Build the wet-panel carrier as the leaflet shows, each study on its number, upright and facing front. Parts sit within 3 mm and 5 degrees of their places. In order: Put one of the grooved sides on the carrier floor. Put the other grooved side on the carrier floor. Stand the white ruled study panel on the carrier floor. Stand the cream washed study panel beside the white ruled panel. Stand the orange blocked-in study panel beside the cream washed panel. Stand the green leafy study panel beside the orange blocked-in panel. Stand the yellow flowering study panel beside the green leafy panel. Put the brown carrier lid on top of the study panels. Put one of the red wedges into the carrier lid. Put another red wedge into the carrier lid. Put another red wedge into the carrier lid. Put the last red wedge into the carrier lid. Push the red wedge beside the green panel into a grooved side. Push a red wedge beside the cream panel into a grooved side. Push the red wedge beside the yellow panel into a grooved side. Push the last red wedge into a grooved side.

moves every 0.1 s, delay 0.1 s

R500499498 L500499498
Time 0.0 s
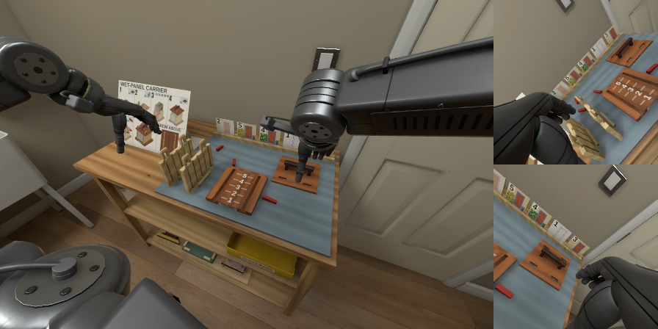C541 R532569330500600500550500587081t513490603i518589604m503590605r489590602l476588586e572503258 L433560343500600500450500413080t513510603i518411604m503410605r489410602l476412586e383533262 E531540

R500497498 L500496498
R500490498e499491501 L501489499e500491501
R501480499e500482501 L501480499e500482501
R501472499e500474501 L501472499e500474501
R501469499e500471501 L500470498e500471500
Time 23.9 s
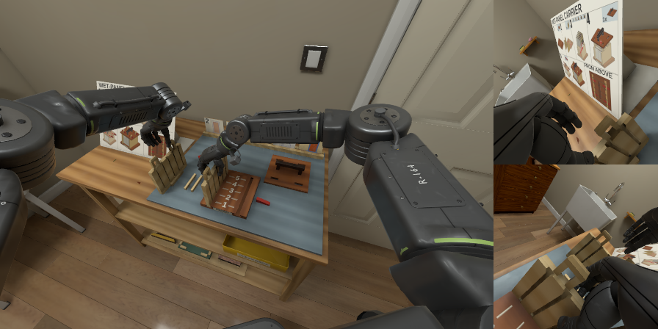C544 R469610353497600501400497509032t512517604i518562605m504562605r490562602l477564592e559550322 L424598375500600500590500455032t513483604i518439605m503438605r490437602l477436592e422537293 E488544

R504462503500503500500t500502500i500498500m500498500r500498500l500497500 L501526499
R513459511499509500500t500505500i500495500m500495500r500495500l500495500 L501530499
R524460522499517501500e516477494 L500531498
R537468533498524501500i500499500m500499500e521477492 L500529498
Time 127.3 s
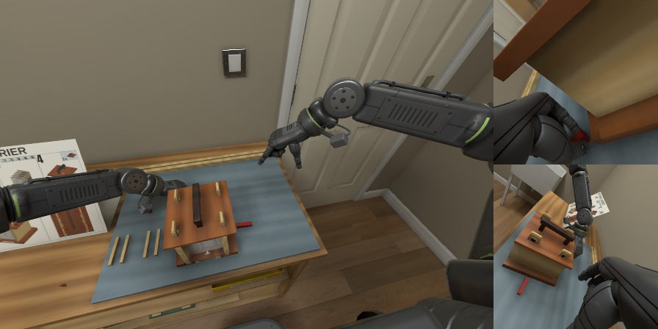C544 R519582335500600500401500512061t512489603i513589604m505536563r492533556l482532550e606543297 L441636340500600500418500443001t513470604i513449605m505463559r492467553l482467548e388557272 E488544

Lm500500497r500500498l501500498
hold
L500495499m500500498r500499498l500499498
L500487499
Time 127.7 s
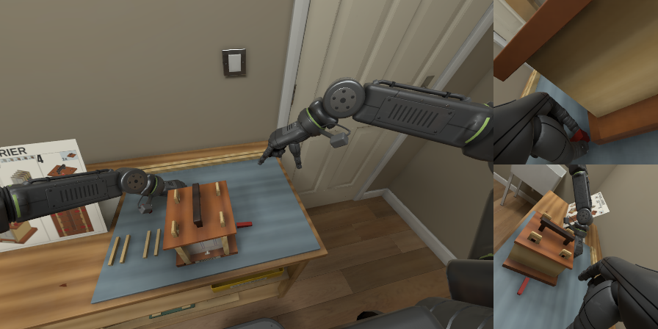C544 R519582335500600500401500512061t512489603i513589604m505536563r492533556l482532550e606543297 L441636340500600500418500443001t512470604i513449605m505463556r492467551l483467546e388557272 E488544

L500477499
L500469499
L500464499m500499499r500499499l500499499
L500462499e497481495
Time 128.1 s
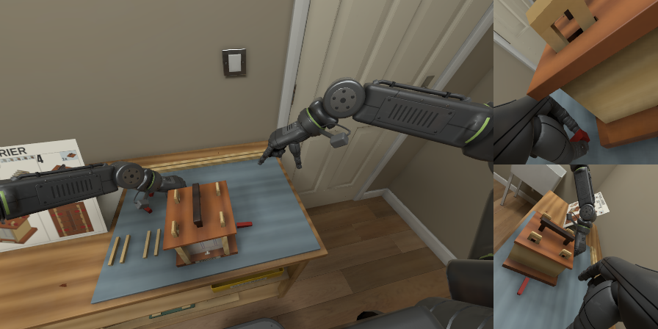C544 R519582335500600500401500512061t512489603i513589604m505536563r492533556l482532550e606543297 L441629340499600501418500443001t512470604i513449605m505463555r492466549l482466545e387554270 E488544

L501460499e497479494
L504458499500498500500e498476494
L512456498500492500500e502470497
L522455496500484500500
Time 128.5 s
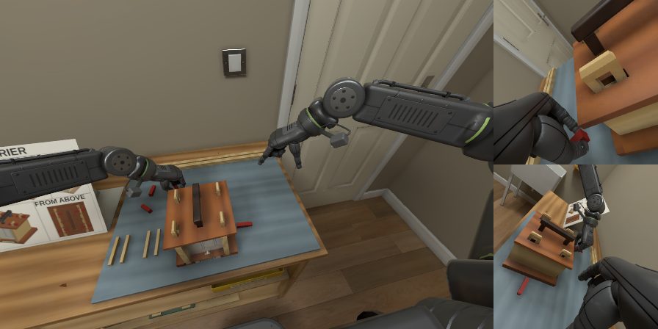C544 R519582335500600500401500512061t512489603i513589604m505536563r492533556l482532550e606543297 L442616340499600501419500442001t512470604i513449605m505462554r492465549l482465544e385548268 E488544

L533456494500476500500e513458503
L543458493500470499500e517462507
L549461492501466499500e523466512
L552464492501464498500
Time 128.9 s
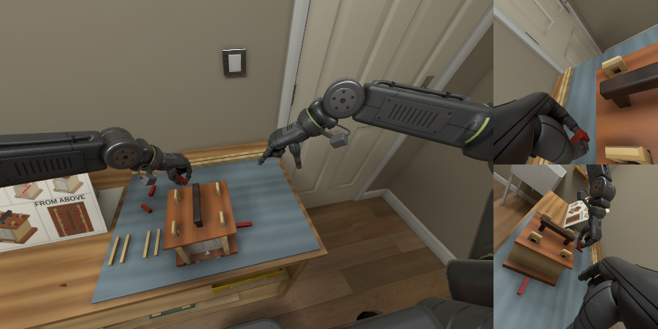C544 R519582335500600500401500512061t512489603i513589604m505536563r492533556l482532550e606543297 L454601338499600500440500420001t512470604i513449605m505462554r492465549l482465544e390532270 E488544

L553469492502463499500
L556476492502462498500
L558485492502462499500
L561493492502463499500e568484537
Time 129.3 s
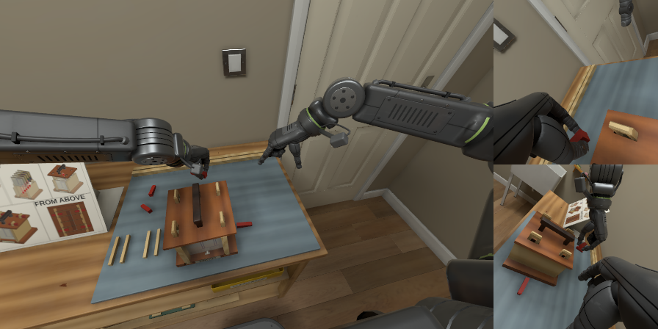C544 R519581335500600500401500512061t512489603i513589604m505536563r492533556l482532550e606543297 L469593336499600501472501404001t512470604i513449605m505462554r492465549l482465544e399525275 E488544

L558503491502464499500e573490535
L552514490502466499500e575493530
L537522490501473499500e561502523
L518526492501483499500e538508516
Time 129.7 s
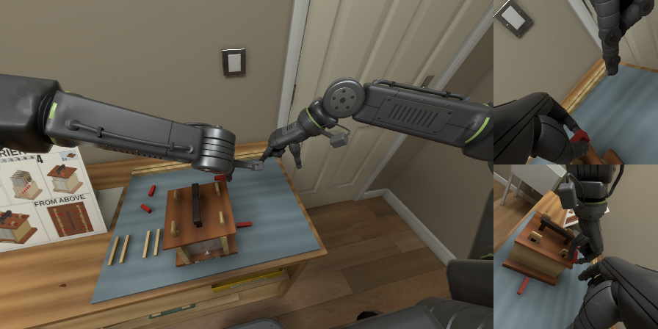C544 R519582335499600500401499512061t512489603i513589604m505536563r492533556l482532550e606543297 L489596334499600502514502401001t512470604i513449605m505462554r492465549l482465544e426521289 E488544

L504523495
L497515496
L497507498500499500500
hold
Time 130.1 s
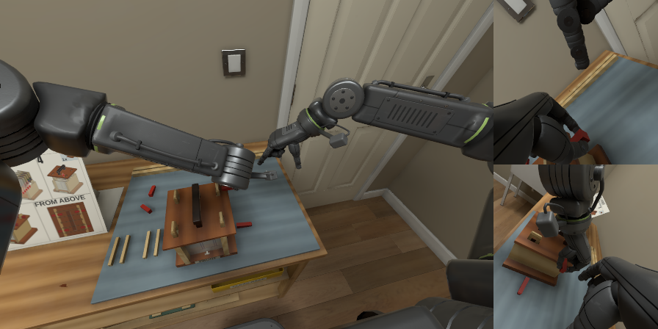C544 R519582335500600500401500512061t512489603i513589604m505536563r492533556l482532550e606543297 L490602333499600503521503402001t512470604i513449605m505462554r492465549l482465544e430524291 E488544

hold
hold
hold
hold
L498499499
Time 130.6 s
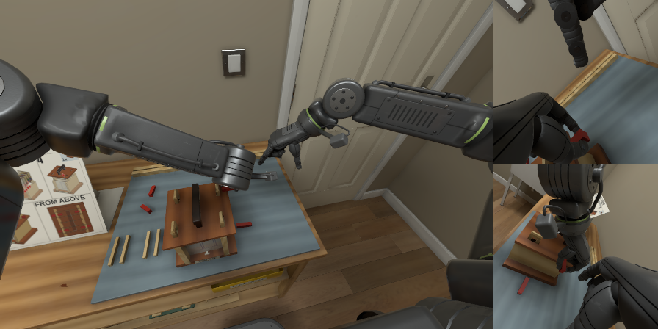C544 R519582335499600500401499512061t512489603i513589604m505536563r492533556l482532550e606543297 L490602333499600502521503402001t512470604i513449605m505462554r492465549l482465544e430524291 E488544

L497499499
hold
hold
hold
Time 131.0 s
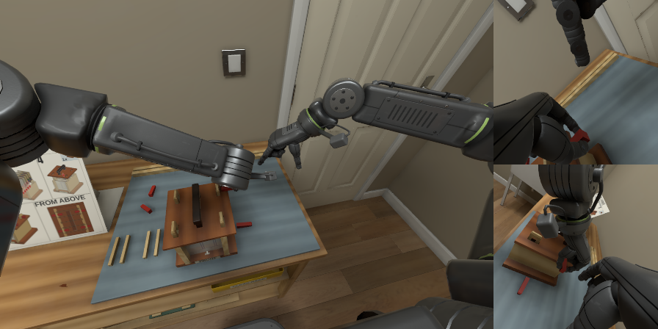C544 R519582335499600500401499512061t512489603i513589604m505536563r492533556l482532550e606543297 L489602333499600502521503402001t512470604i513449605m505462554r492465549l482465544e429524291 E488544

Lt502493498
hold
hold
L497500498500498500500
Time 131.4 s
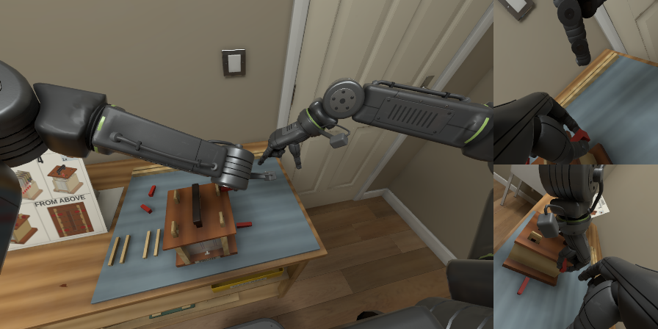C544 R519582335499600500401499512061t512489603i513589604m505536563r492533556l482532550e606543297 L489602333499600502521503402001t513470604i513449605m505462554r492465549l482465544e429524291 E488544

L495500497
L492501496500498500500
L491500496
L490500496
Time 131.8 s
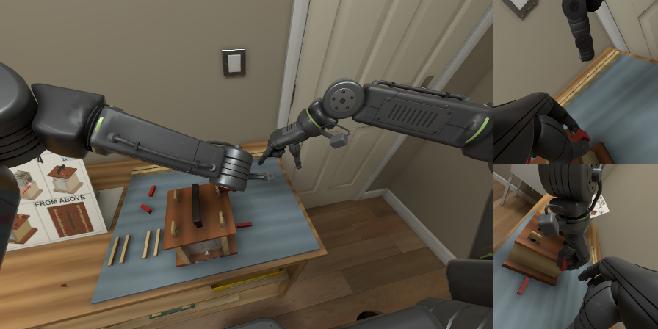C544 R519582335499600500401499512061t512489603i513589604m505536563r492533556l482532550e606543297 L487603332499600502523502403001t513470604i513449605m505462554r492465549l482465544e428524291 E488544

L490500497
L493500497
hold
hold
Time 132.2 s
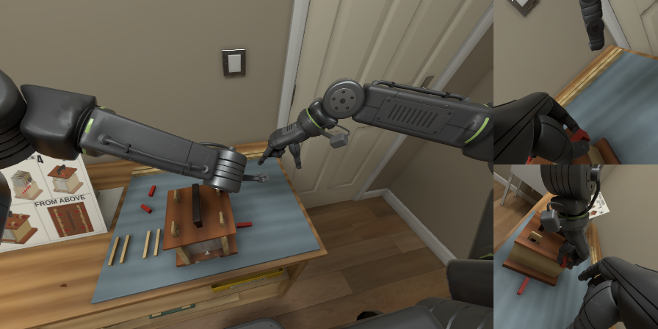C544 R519582335499600500401499512061t512489603i513589604m505536563r492533556l482532550e606543297 L485603332499600502523502403001t513470604i513449605m505462554r492465549l482465544e426524290 E488544

hold
Lt500495499i501505499
Lt500498500i500502500
Lt500501500i500499500
hold
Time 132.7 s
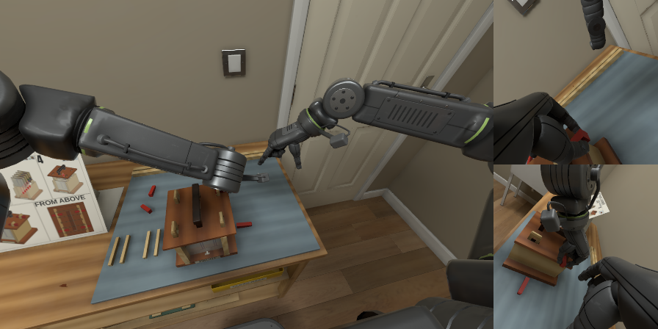C544 R519582335499600500401499512061t512489603i513589604m505536563r492533556l482532550e606543297 L485603332499600502523502403002t513471604i513449606m505462554r492465549l482465544e426524290 E488544

Lt501502499i500498499
Lt501503500i500498500
Lt500505500i499495500m500500501r500500501l500501501
Lt500505500i500496500m500502503r500501504l500502502
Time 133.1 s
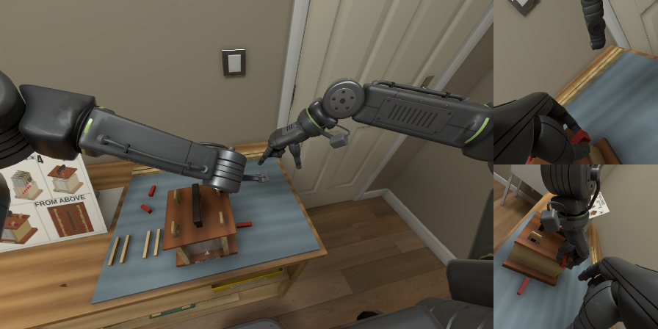C544 R519582335499600500401499512061t512489603i513589604m505536563r492533556l482532550e606543297 L485603332499600502523502403007t513474604i513446605m505462554r492465549l482465544e426524290 E488544

Lm500500503r500500503l500501502
Lt500502500i500499500m500502504r500500503l501502503
L499499499m500501503r500500503
L499493499m500501503r500500502l501501502
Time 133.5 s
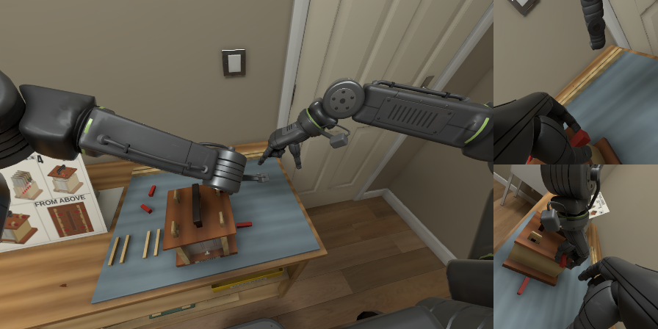C544 R519582335499600500401499512061t512489603i513589604m505536563r492533556l482532550e606543297 L485603332499600502523502403011t513477604i513443605m506464559r492465553l482468547e426524290 E488544

L499485499r500500502
L499475499m500500502l500500501
L499471498l500500501e497484490
L499480498m500499501r500501501l500500501
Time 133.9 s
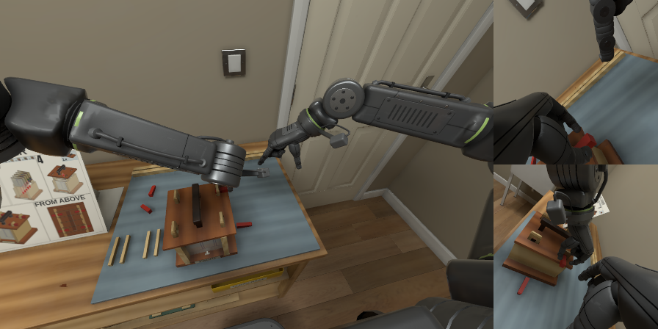C544 R519582335499600500401499512061t512489603i513589604m505536563r492533556l482532550e606543297 L485598332499600502523502403011t513477604i513443605m506465561r492465554l482468548e425522289 E488544

L499493498m500499501l500500501
L499501499
hold
hold
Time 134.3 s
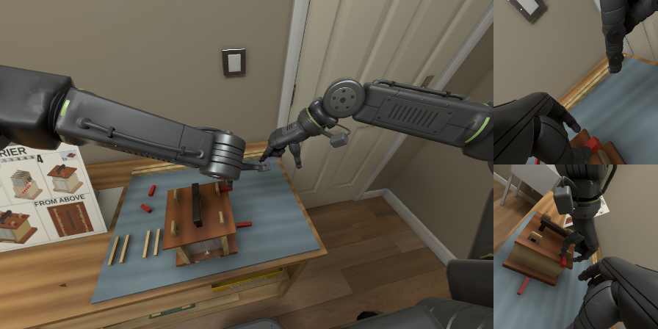C544 R519581335499600500401499512061t512489603i513589604m505536563r492533556l482532550e606543297 L485595332499600502523502403011t513477604i513443605m506464562r492466555l482468549e425519287 E488544

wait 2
R499498498
R499494499e499493501 L499495499e500496501
R499488499e499487501 L499489499e500489501
R499481499e499479501 L499481499e500482501
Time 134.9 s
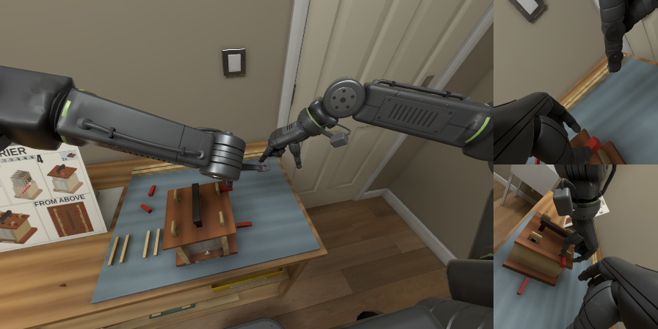C544 R519581335499600500401499512061t512489603i513589604m505536563r492533556l482532550e606543297 L485595332499600502523502403011t513477604i513443605m506464562r492466555l482468549e425519287 E488544

R499475498e499475501 L499474498e500476500
R499468498e499472501 L500468498e500472499
R499466498e499471501 L500465498e499470499
R499466499e499470501 L499466499e499470499
